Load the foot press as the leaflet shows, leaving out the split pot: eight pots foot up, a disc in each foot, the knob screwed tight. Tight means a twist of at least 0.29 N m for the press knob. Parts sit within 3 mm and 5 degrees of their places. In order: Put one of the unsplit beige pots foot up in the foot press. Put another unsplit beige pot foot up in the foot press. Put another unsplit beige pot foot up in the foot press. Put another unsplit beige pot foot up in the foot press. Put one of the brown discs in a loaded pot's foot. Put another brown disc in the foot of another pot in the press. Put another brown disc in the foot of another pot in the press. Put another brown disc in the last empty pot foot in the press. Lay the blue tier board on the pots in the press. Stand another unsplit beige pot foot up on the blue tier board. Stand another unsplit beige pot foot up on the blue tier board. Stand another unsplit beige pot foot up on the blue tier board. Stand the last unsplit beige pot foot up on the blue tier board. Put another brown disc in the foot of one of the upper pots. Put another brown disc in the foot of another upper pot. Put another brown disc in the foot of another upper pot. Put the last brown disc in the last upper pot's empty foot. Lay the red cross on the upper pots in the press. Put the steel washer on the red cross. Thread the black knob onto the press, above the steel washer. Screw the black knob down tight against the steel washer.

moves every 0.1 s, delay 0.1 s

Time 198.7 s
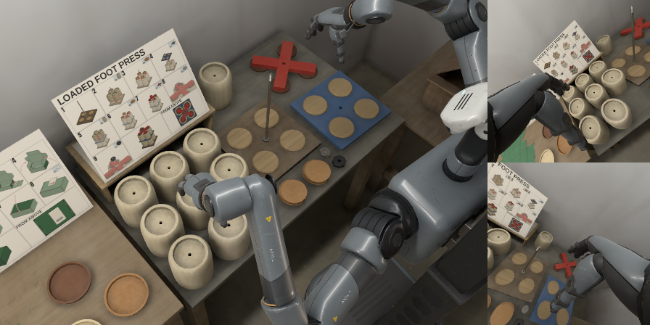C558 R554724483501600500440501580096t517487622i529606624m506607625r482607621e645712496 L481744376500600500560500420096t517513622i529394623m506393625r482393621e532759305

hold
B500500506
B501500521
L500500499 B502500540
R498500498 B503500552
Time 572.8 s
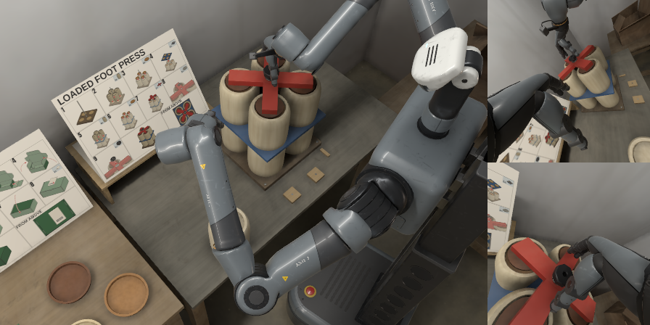C558 R520753492500600501484499599096t517487622i529605624m506607625r487540566e602675506 L479749422505598517472517406096t517513622i529394623m506393624r487460566e508753330

R500495500500488500500
R500495500500488500500
R500495500499489500500
R501495500499489500500
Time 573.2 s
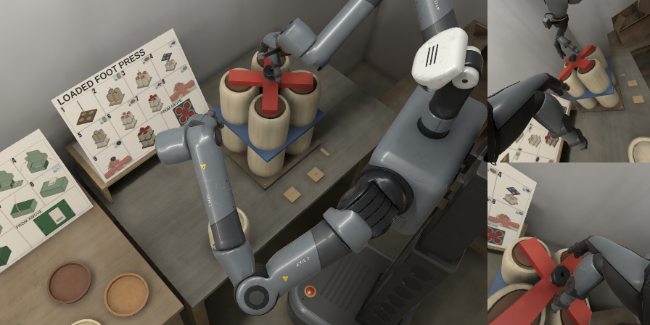C558 R520751492500600501467499594096t517487622i529605624m506607625r487540566e607675509 L479749422505598517472517406096t517513622i529394623m506393624r487460566e508753330

R500495500500489500500
R500496500500489500500
R500497500500488500500
R501497499500488500500
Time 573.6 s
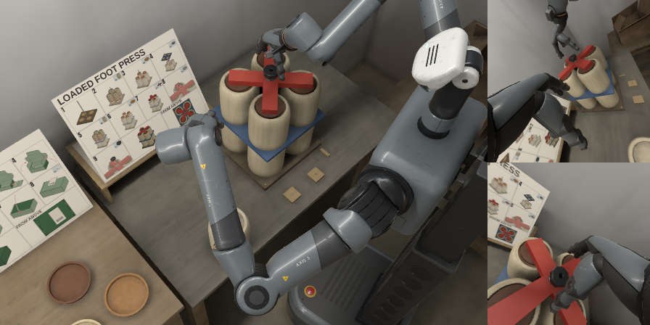C558 R520749492500600501451499587096t517487622i529605624m506607625r487540566e612676511 L479749422505598517472517406096t517513622i529394623m506393624r487460566e508753330

R501496500500489500500e511500502
R500497500500489500500
R500498500500489500500
R500498500500488500500
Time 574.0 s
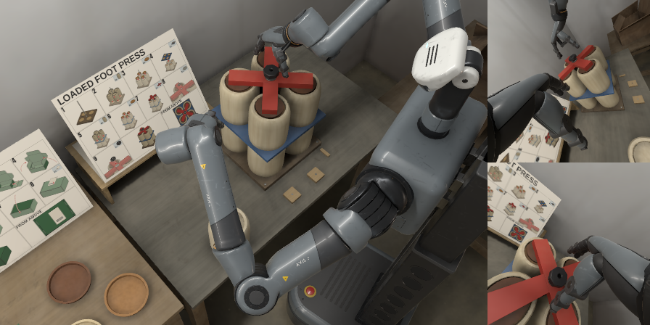C558 R520747492500600501437499578096t517487622i529605624m506607625r487540566e616677513 L479749422505598517472517406096t517513622i529394623m506393624r487460566e508753330

R500498500500488500500
R500498500500489500500
R500499500500489500500
R500499500500489500500
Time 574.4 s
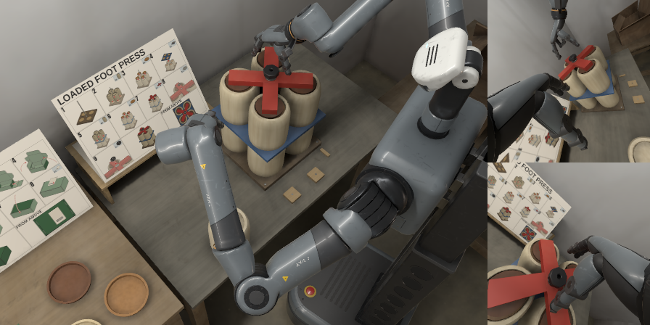C558 R520747492500600501424500565096t517487622i529605624m506607625r487540566e620679515 L479749422505598517472517406096t517513622i529394623m506393624r487460566e508753330

R500499500499489500500
R500499500499488500500
R501499500500488500500
R501499500500489500500
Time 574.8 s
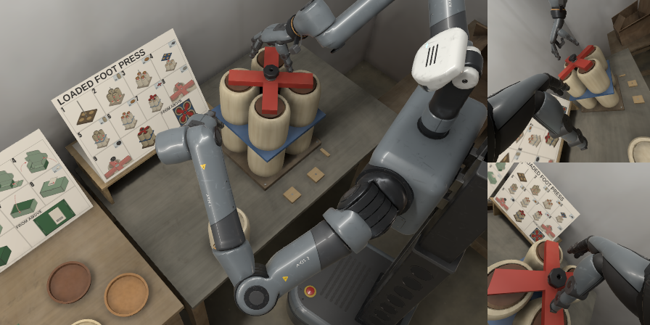C558 R520746491501600501414500551096t517487622i529605624m506607625r487540566e624681516 L479749422505598517472517406096t517513622i529394623m506393624r487460566e508753330

R500499499500489500500e508501500
R500499500500489500500
R500499500500489500500
R500499500500488500500
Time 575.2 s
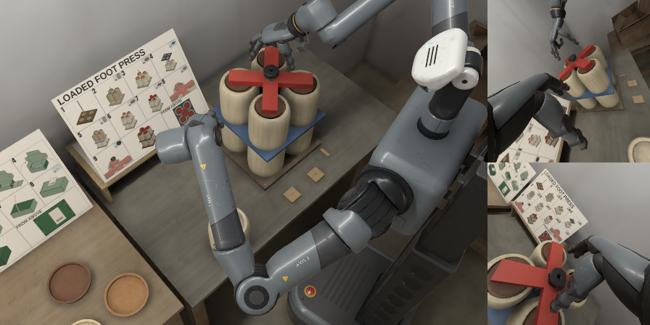C558 R520746491501600501407500536096t517487622i529605624m506607625r487540566e627682517 L479749422505598517472517406096t517513622i529394623m506393624r487460566e508754330

R500500500500488500500
R500500500499490500500
R500500500499492500500
R500499500500494500500
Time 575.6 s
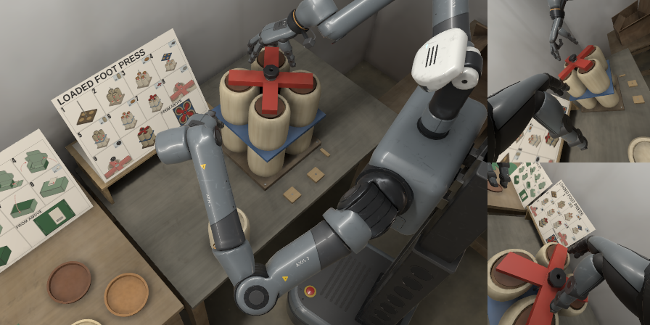C558 R520746491501600501402500520096t517487622i529605624m506607625r487540566e629684518 L479749422505598517472517406096t517513622i529394623m506393624r487460566e508753330

hold
R500500500500499500500
hold
hold
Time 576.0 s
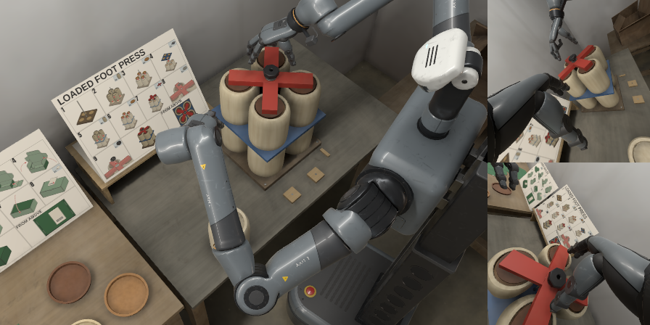C558 R520746491500600501401500514096t517487622i529605624m506607625r487540566e630684518 L479749422505598517472517406096t517513622i529394623m506393624r487460566e508753330

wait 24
R502499505500497500500
R504498510500494501500
R506498516500490501500
R508499520500487500500
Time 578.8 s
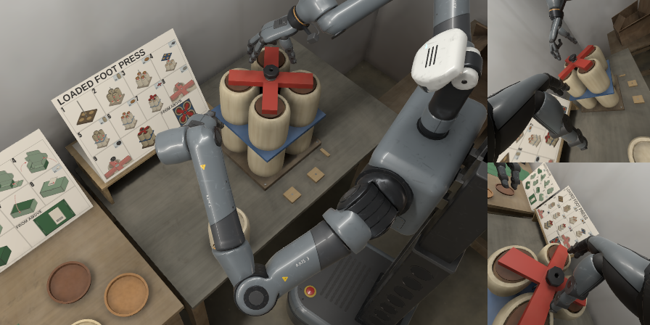C558 R520745493500600501400500510096t517487622i529605624m506607625r487540566e632685518 L479749422505598517472517406096t517513622i529394623m506393624r487460566e508753330

R508499523500486499500
R508497524500486499500e510502500
R508497524500485500500
R509497525500485500500
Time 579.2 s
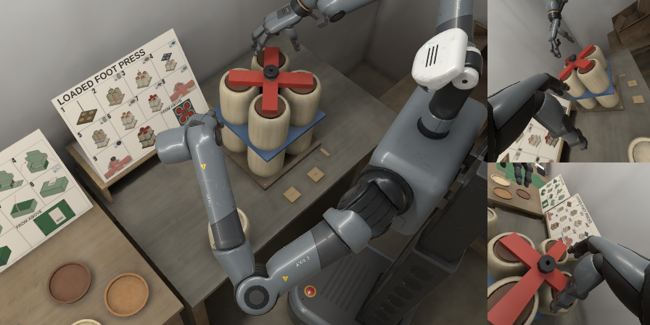C558 R524745503500600501401500489096t517487622i529605624m506607625r487540566e637688519 L479749422505598517472517406096t517513622i529394623m506393624r487460566e508753330

R509498525500485500500
R509498525500484500500
R509498525500484499500
R509497524500485499500
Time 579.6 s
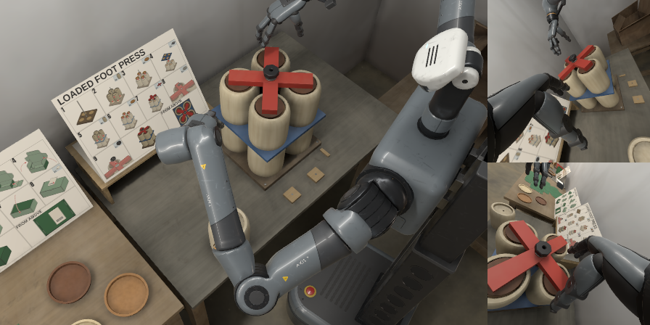C558 R527744514500600500406500467096t517487622i529605624m506607625r487540566e639690520 L479749422505598517472517406096t517513622i529394623m506393624r487460566e508753330

R508497524500485500500
R508497524500484500500
R508498523500485500500
R508498521500487500500
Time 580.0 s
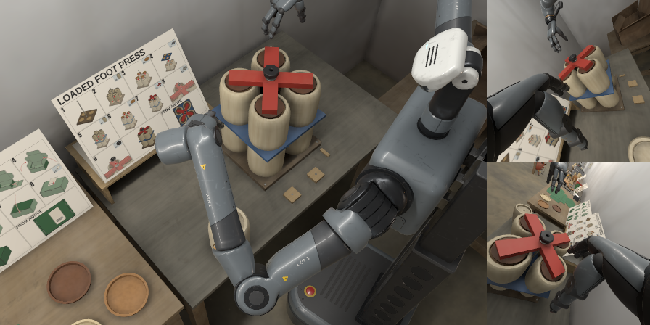C558 R531742524500600500416500446096t517487622i529605624m506607625r487540566e637692521 L479749422505598517472517406096t517513622i529394623m506393624r487460566e508753330

R506499515500490500500
R504499510500494500500
R502499505501497499500
hold
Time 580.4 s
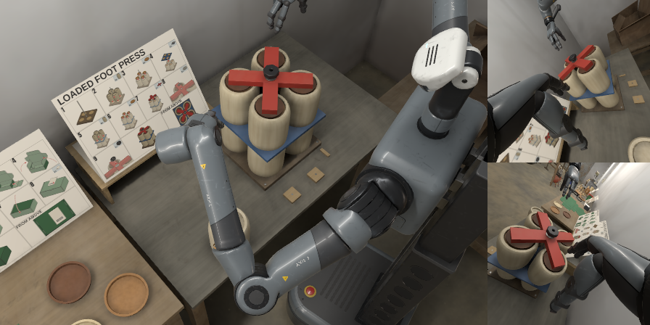C558 R533742531500600500425499434096t517487622i529605624m506607625r487540566e634694522 L479749422505598517472517406096t517513622i529394623m506393624r487460566e508753330

R500500501
R500500501500500500500
hold
hold
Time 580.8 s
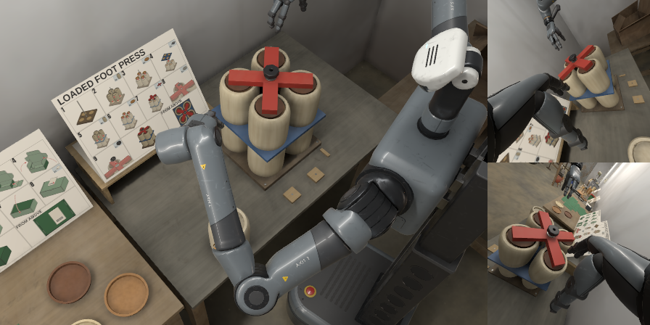C558 R533742532500600500426501433096t517487622i529605624m506607625r487540566e633694522 L479749422505598517472517406096t517513622i529394623m506393624r487460566e508753330

hold
hold
hold
hold
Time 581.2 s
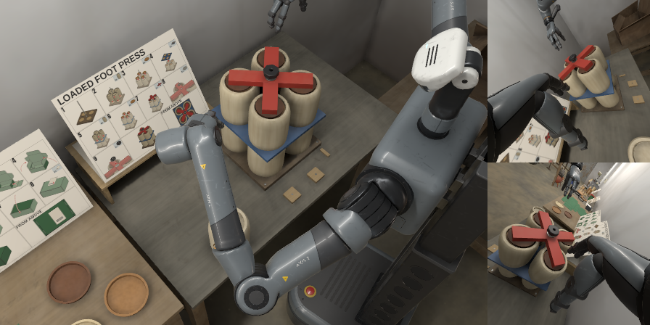C558 R533742532500600500426500433096t517487622i529605624m506607625r487540566e633694522 L479749422505598517472517406096t517513622i529394623m506393624r487460566e508753330

hold
hold
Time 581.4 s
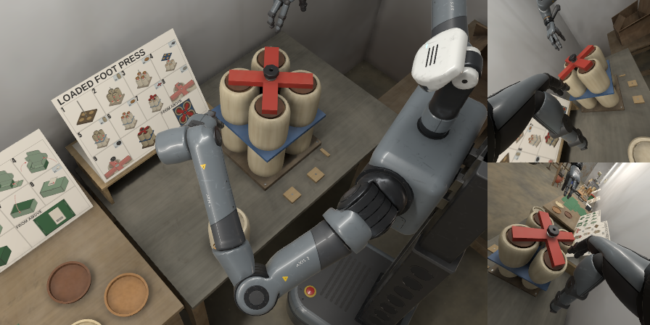C558 R533742532500600500426501433096t517487622i529605624m506607625r487540566e633694522 L479749422505598517472517406096t517513622i529394623m506393624r487460566e508753330

hold
hold
hold
hold
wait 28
done
